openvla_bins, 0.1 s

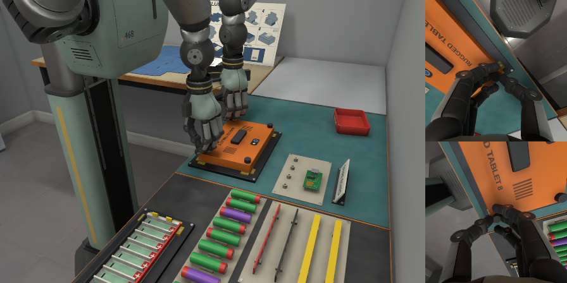R -24 10 809, 4 87 49, 78 28 -56, 11, tips 0 -14 144, 23 3 145, 0 15 148, -23 2 145. L 59 -82 964, 2 87 49, -36 -45 82, 11, tips 0 14 144, 23 -3 144, 0 -15 147, -23 0 145. Base. Camera 467, -1 -86 -50

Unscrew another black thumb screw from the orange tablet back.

128 128 128 128 128 128 25 128 128 128 128 128 128 128 130 128 128 128 128 128 128 128 128 128 128 24 128 130 128 128 127 128 128 126 128 128 128 128 128 128 128
